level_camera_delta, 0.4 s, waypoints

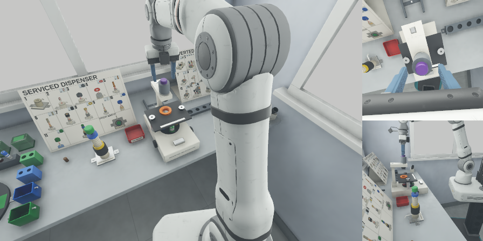R -68 349 577, -2 100 6, 96 0 28, 63. Base. Camera 1525, 0 72 69, 100 0 0

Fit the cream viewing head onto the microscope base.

R585484511500530495501 B500500500
